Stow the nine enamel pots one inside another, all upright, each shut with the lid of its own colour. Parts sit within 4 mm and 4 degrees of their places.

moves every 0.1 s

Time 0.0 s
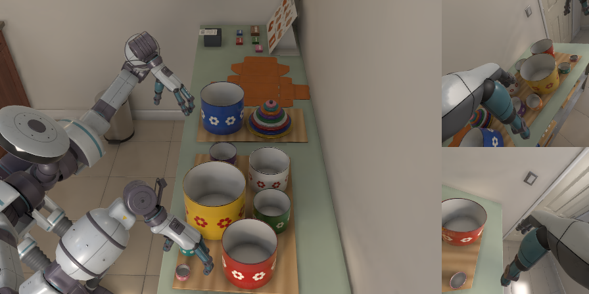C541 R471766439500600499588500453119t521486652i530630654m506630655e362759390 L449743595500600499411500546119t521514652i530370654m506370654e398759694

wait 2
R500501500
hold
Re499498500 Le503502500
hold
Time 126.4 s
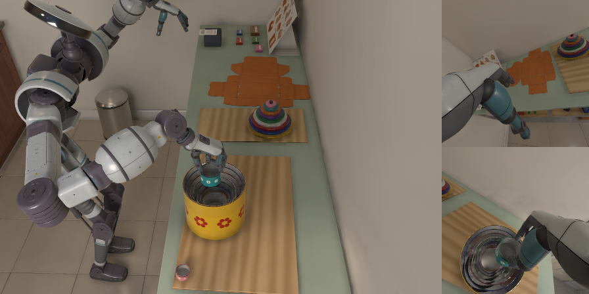C541 R486765531500600504600500497029t521525653i522594654m509555580e368735464 L434748766500600500406500467119t521514652i530370654m506370654e337773798

R507518511
R504525507500499500500
R502535503
R500544501
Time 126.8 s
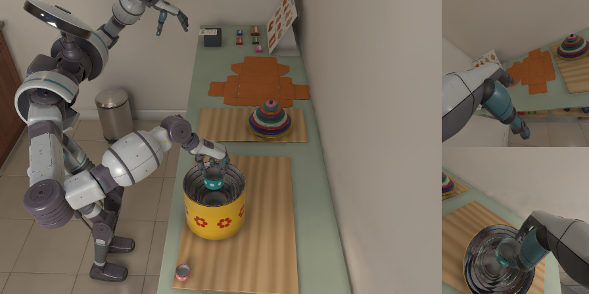C541 R489776535500600504600500500029t521525653i522594654m509555580e371738465 L434748766500600500406500467119t521514652i530370654m506370654e337773798

R499546500e493508498
R499542500e495507499
R500531500e496505499
R500521500
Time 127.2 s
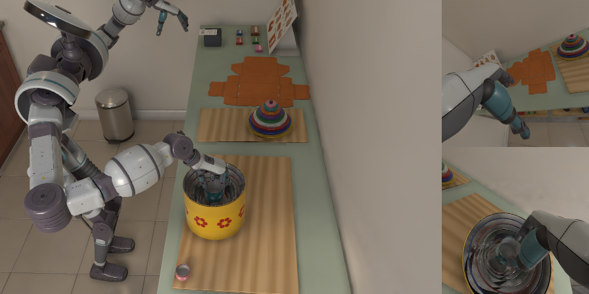C541 R489791535499600504600501500029t521525653i522594654m509555580e369741465 L434748766500600500406500467119t521514652i530370654m506370654e337773798

R500511500
hold
hold
hold
hold
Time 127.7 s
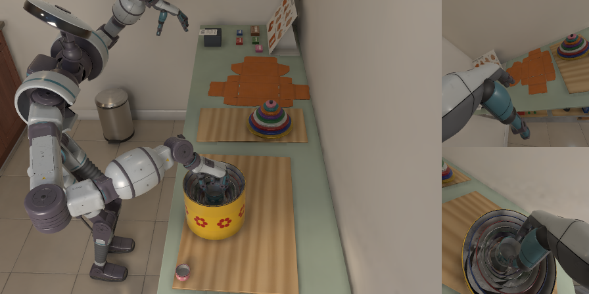C541 R489795535500600504600500500029t520525653i522594654m509555580e369742465 L434748766500600500406500467119t521514652i530370654m506370654e337773798

R499505500501500499500
R498511501
R498515500
R500516500
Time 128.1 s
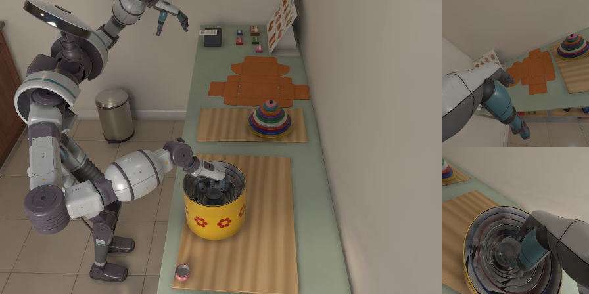C541 R488800535501600505600499500029t520525653i522594654m509555580e368743465 L434748766500600500406500467119t521514652i530370654m506370654e337773798

R500521500
R500526501
R500525502
R500520501
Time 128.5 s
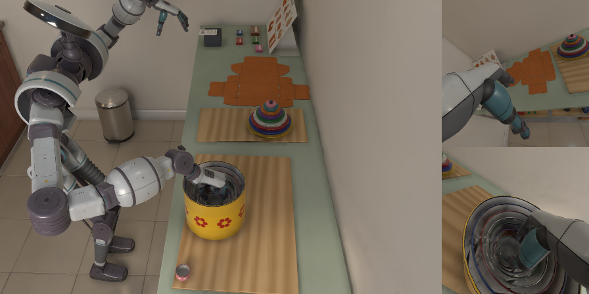C541 R489810536500600505600500500029t521525653i522594654m509555580e368746465 L434748766500600500406500467119t521514652i530370654m506370654e337773798

R500514501
R500510500
R500506500
hold
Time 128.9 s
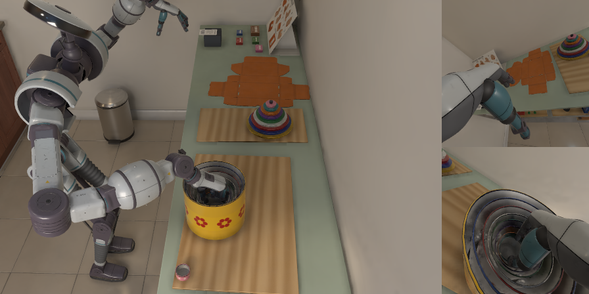C541 R489813536501600505600499500029t520525653i522594654m509555580e369747465 L434748766500600500406500467119t521514652i530370654m506370654e337773798

hold
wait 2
R501499500t502519496i502484497
R502498500t501510499i501490499m500499505
Rt501500500i500498500m500499511
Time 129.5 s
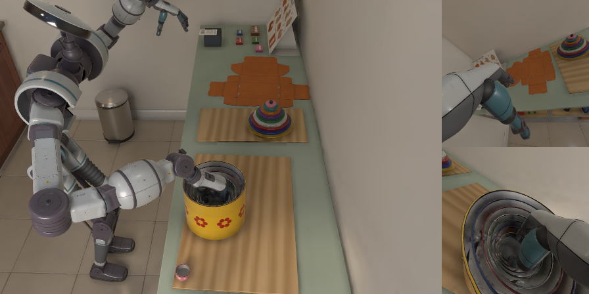C541 R489813536501600505600499500028t520525653i522593654m509554582e369747465 L434748766500600500406500467119t521514652i530370654m506370654e337773798

R501498500t501496500i500501500m500501510
R500498500t501496500m500501508
R500496500m500500504
R499492500
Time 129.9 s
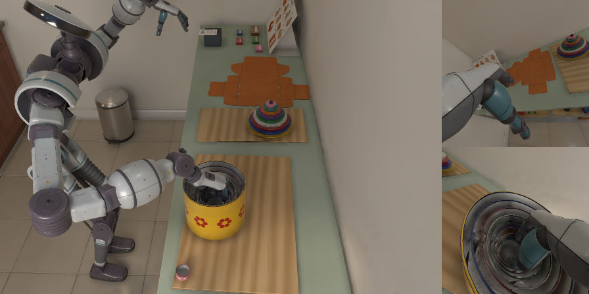C541 R489812536501600505600499500032t521522653i522594654m509555593e369747465 L434748766500600500406500467119t521514652i530370654m506370654e337773798

R499486500t500499500
R500475500
R500466500e499488498
R500460500
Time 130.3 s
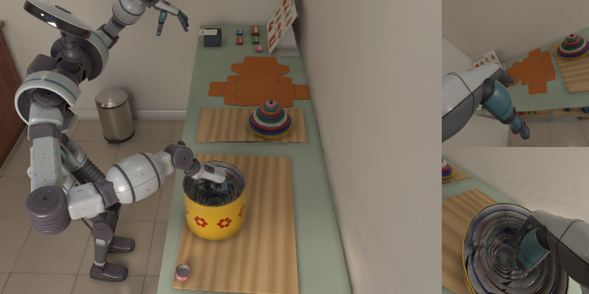C541 R489801536501600505600499500033t521521653i522594654m509554593e368744465 L434748766500600500406500467119t521514652i530370654m506370654e337773798

R500460500
R500466500
R500474500
R501485500
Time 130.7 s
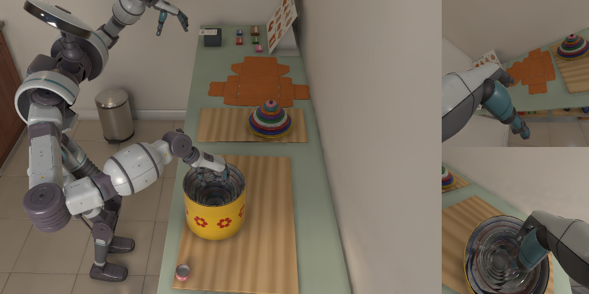C541 R489788536501600505600499500033t521521653i522594654m509554593e369741465 L434748766500600500406500467119t521514652i530370654m506370654e337773798

R501494500
hold
hold
hold
R500488499t500504500i500498500
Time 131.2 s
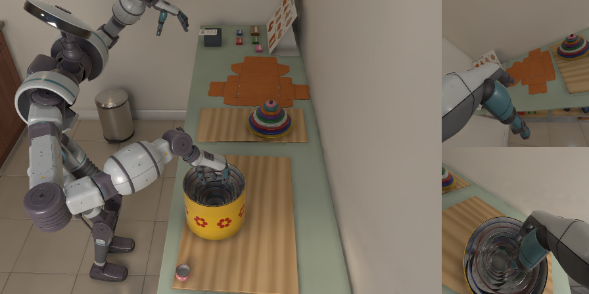C541 R489787536501600505600499500033t521521653i522594654m509554593e369740465 L434748766500600500406500467119t521514652i530370654m506370654e337773798

R499475497t500505500i500496500
R496465491t500505500
R493465484500501500500t500504500i501496500
R488473473499502500500t500499500i500501500
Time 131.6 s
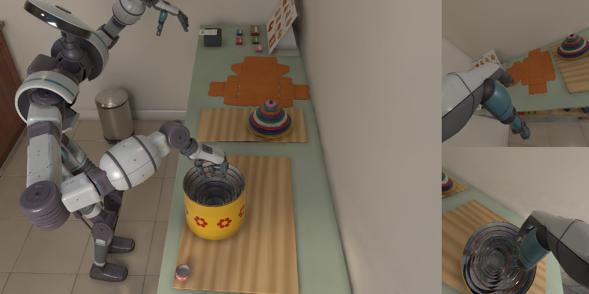C541 R488777533501600505600499500026t522526653i522591654m509554593e367738464 L434748766500600500406500467119t521514652i530370654m506370654e337773798

R485484465499503500500t500507499i501493499m500500498
R481499456499504500500t499500500i500500501m499500500
R479510451499504500500t500501500i499500500
R478518450499504501500t501511498i501490498m500500499
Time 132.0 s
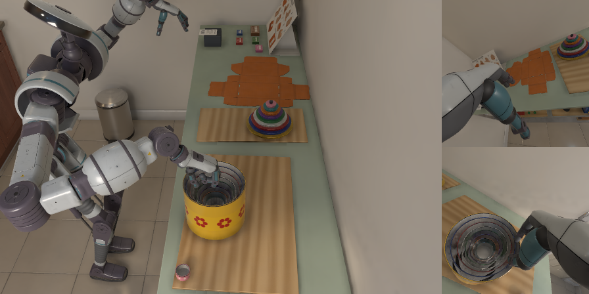C541 R481773515501600504600499494023t521528653i522589655m508554592e353735461 L434748766500600500406500467119t521514652i530370654m506370654e337773798

R479522451499504501500t500500501i500499500m500500501
R480525452499504500500t500504499i500494499m500500499
R480527453499504500500t499494501i499505501m500500501
R480529454499504500500
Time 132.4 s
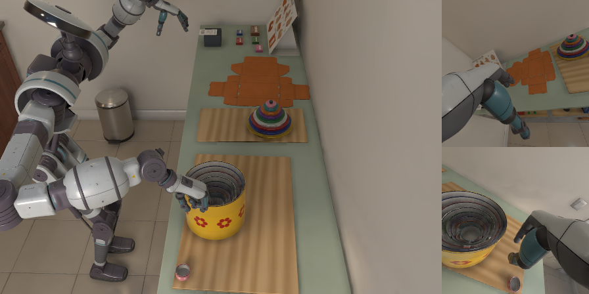C541 R473782498501600503599499490016t522532653i523584654m508554592e337731460 L434748766500600500406500467119t521514652i530370654m506370654e337773798

R481531456499504500500
R483534460499504500500e479496501
R485536464499504501500e483500500
R487538470
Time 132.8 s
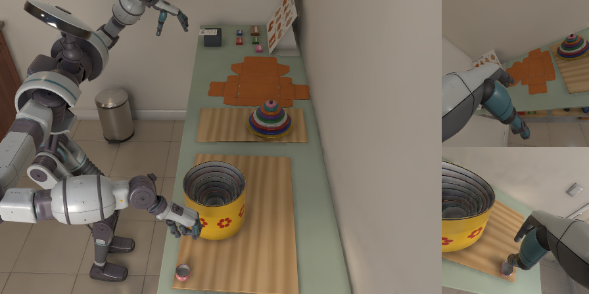C541 R465797479500600502599500483022t521529653i522587654m508554593e327729460 L434748766500600500406500467119t521514652i530370654m506370654e337774798

R490538474499502500500
R490545481499502500500
R493544485
R496538492
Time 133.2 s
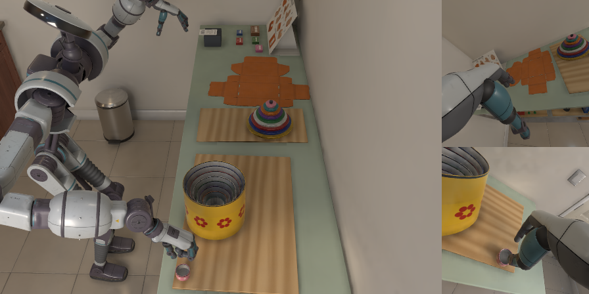C541 R462812471500600501598500481022t521529653i522588654m508554593e326729460 L434748766500600500406500467119t521514652i530370654m506370654e337773798

R498529496
R499516499
R500506500
hold
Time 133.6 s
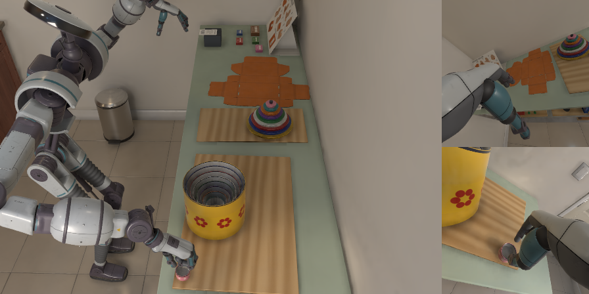C541 R461822469500600501598500481022t521529653i522588654m508554593e327730460 L434748766500600500406500467119t521514652i530370654m506370654e337773798

hold
hold
R501505499
R501510499499501501500
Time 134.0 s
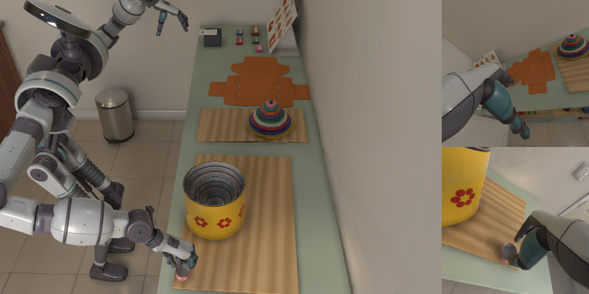C541 R461823469500600500598500481022t521529653i522588654m508554593e327730460 L434748766500600500406500467119t521514652i530370654m506370654e337773798

R501512500
R501510500
R500508500
R499506500
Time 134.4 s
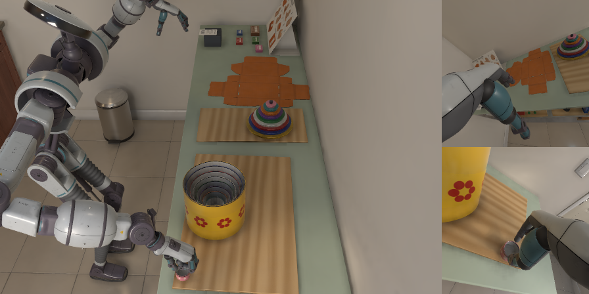C541 R461828469499600500598501480022t521529653i522588654m508554593e329731460 L434748766500600500406500467119t521514652i530370654m506370654e337773798

hold
R500502500
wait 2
Rt500502500i500499500
Rt500505500i500496500
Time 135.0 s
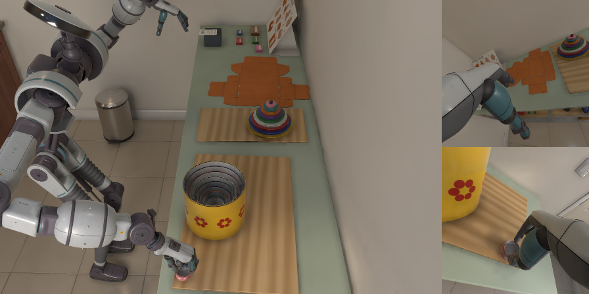C541 R461828469499600500598501480021t521529653i522587654m508554593e330732460 L434748766500600500406500467119t521514652i530370654m506370654e337773798

hold
Ri500501500
Rt501504500
Rt501504500
hold
Rt501505500
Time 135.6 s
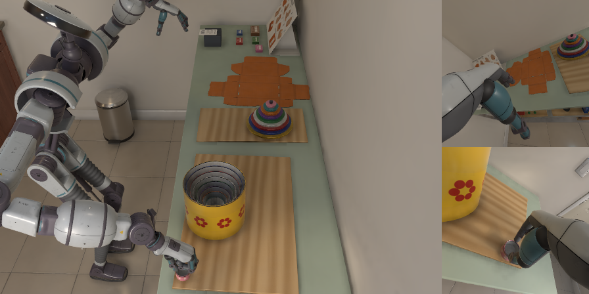C541 R461828469499600500598501480017t521533653i522588655m508554593e330731460 L434748766500600500406500467119t521514652i530370654m506370654e337773798

Rt500505500
hold
Rt500505500
Rt501506498i501495499m500500499
Rt501512496i501488498m500500496
Rt502518494i502484496
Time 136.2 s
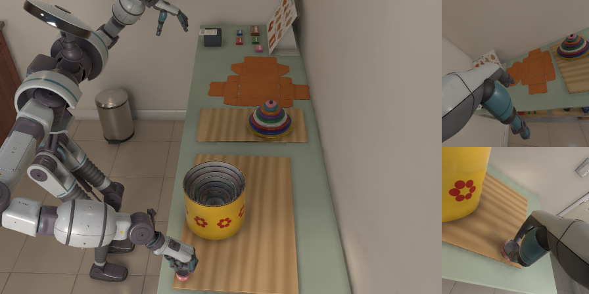C541 R461828469499600500598501480012t521537653i523584654m508554591e330731460 L433748766500600500406500467119t521514652i530370654m506370654e337773798

Rt502517495m500500496
Rm500500496
R500502500m500500496
R500498500m500500496
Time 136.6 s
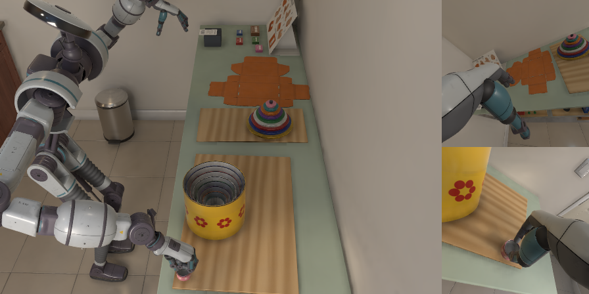C541 R461828469500600500598500480012t521537653i523584654m509554586e330731460 L434748766500600500406500467119t521514652i530370654m506370654e337773798

R500493500
R500486500t501514496i501489497m500500496
R500481500t501508498i501494499
R500481499t501506498i501495499m500500496
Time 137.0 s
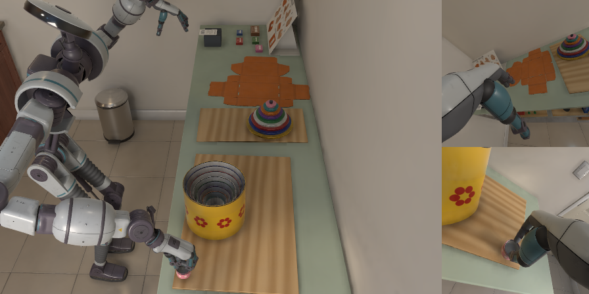C541 R461823469500600500598500480012t521537653i523585654m509554581e328730460 L434748766500600500406500467119t521514652i530370654m506370654e337773798

R500484500m500501497
R500491500
Rt500506499m500501499
hold
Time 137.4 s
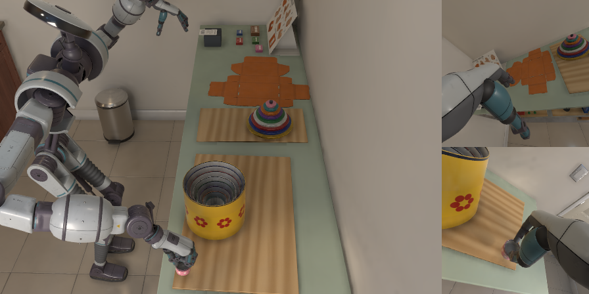C541 R461819469499600500598500480012t522538653i523585654m509556578e327730460 L434748766500600500406500467119t521514652i530370654m506370654e337773798

hold
R501491501
R501481502
R502468505t500507498
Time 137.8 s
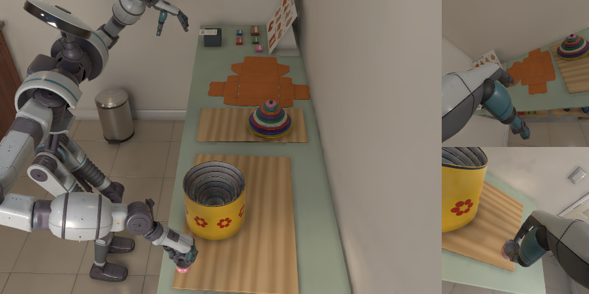C541 R461814469500600500598500480012t522538653i523585654m509556578e326729460 L434748766500600500406500467119t521514652i530370654m506370654e337773798

R503460508500499500500
R507453514t501508498i501493499
R509451521501498500500t501508498i501492499
R512452528501497500500t501509498i501491498
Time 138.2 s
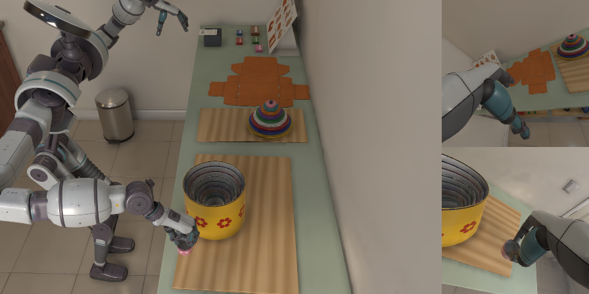C541 R464794476500600500598500482012t522538653i523585655m509556578e325728460 L434748766500600500406500467119t521514652i530370654m506370654e337773798

R514455532501497500500t501511497i501489497
R516459536501497500500t501513497i502488497
R517462539501497501500t501514496i502487497
R518465542501496500500t501512497i502489498
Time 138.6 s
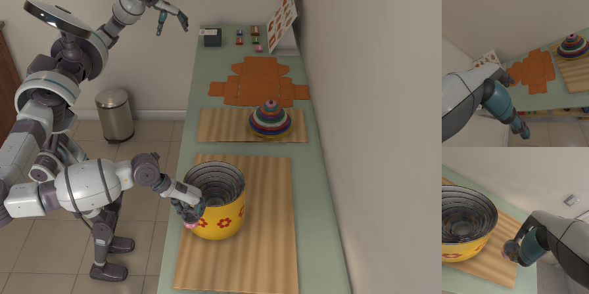C541 R469779489500600501599500486012t522538653i523585654m509556578e333730460 L434748766500600500406500467119t521514652i530370654m506370654e337773798

R518467543501496500500t501514496i501487497
R519468544501496500500t501512496i501489497
R519468544501496500500i502488497e540503502
R519472545501496500500t500507498i501493498
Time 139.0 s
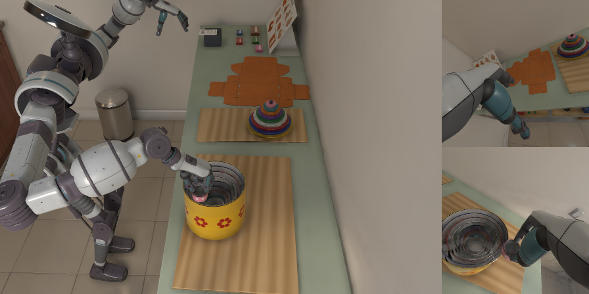C541 R477766507500600502600500491012t522538653i522586654m509556578e347732460 L434748766500600500406500467119t521514652i530370654m506370654e337773798

R519474545500496500500t500506499i501494499
R518483543500496501500t500505499
R516491538501497500500t501506498
R514502533501497500500
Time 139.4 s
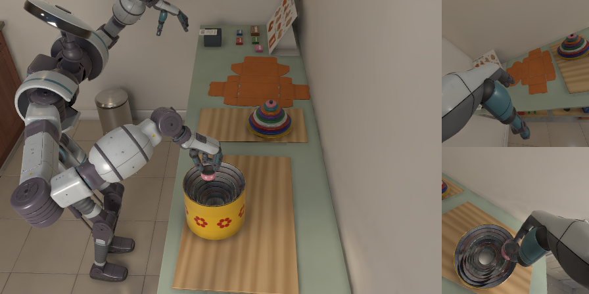C541 R485758526500600503600500497012t522538653i523586654m509556578e364733463 L434748766500600500406500467119t521514652i530370654m506370654e337773798

R511512527501497500500
R509524521t500505499e514504504
R506534516
R504545510500499499500t500506499
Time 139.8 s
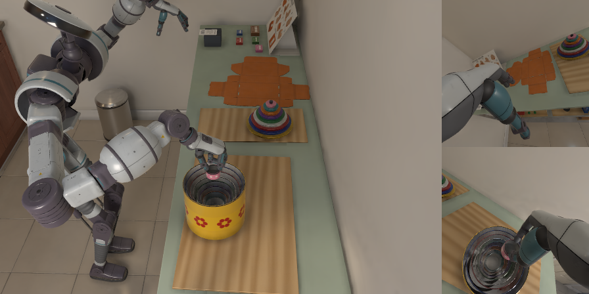C541 R488769534500600503600500499012t522538653i523585654m509556578e371736465 L434748766500600500406500467119t521514652i530370654m506370654e337773798

R502553505t500508498i501492498
R500557501t500507499i501494499
R499556500501500500500t500508498i501492498
R499552500t500510497i501490498e496509500
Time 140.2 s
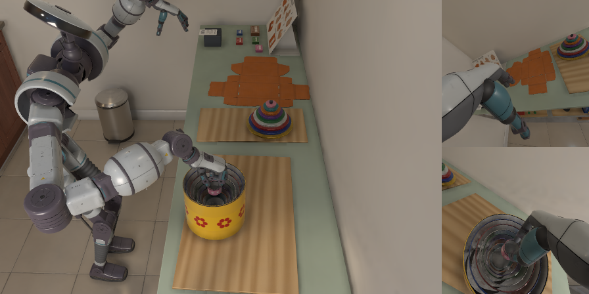C541 R488789535500600503600500500012t522538653i523585654m509556578e369742465 L434748766500600500406500467119t521514652i530370654m506370654e337773798

R500545500t501512496i502489497
R500532500t501514496i502487497
R499523501t501515495i502485496
R500511500
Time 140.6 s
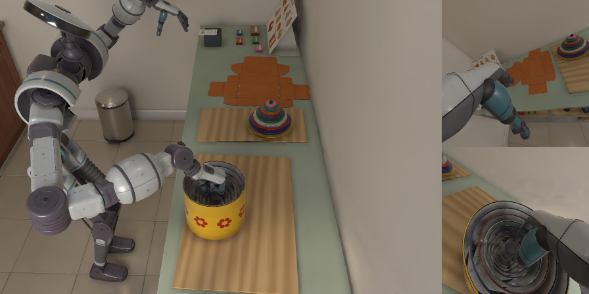C541 R488805535500600504600500500012t522538653i523585654m509556578e369744465 L434748766500600500406500467119t521514652i530370654m506370654e337773798

R500504500t500510497i501490498
Rt500505499i501495499
hold
hold
